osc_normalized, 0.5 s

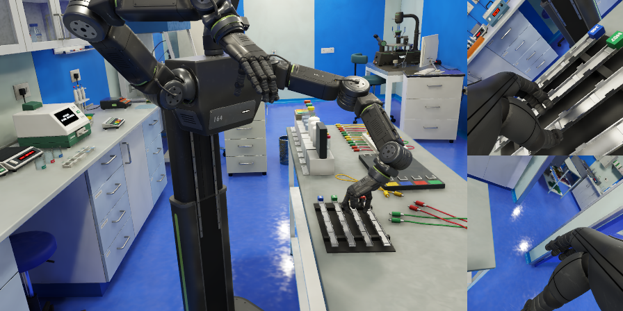R 507 -274 482, 0 0 -100, 100 0 0, 81, tips 13 -10 103, 18 89 104, 3 90 105, -11 90 102, -24 88 86. L 477 169 51, 0 0 -100, 72 69 0, 29, tips 13 -19 104, 20 -60 105, 5 -60 105, -8 -34 55, -18 -33 50. Base. Camera 1050 -807 614, -72 62 -32, 67 74 -6

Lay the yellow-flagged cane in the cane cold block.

[0.000, 0.000, 0.000, 0.000, 0.000, 0.000, -1.00, 0.000, 0.000, 0.000, 0.000, 0.000, 0.000, 0.000, 0.000, 0.000, 0.000, 0.000, 0.000, 0.000, 0.000, 0.000, 0.004, -0.006, -0.089, 0.000, 0.000, 0.000, 0.28, 0.000, 0.000, 0.000, 0.000, 0.000, 0.000, 0.000, 0.000, 0.000, 0.000, 0.000, 0.000, 0.000, 0.000, 0.000, 0.000, 0.000, 0.000]
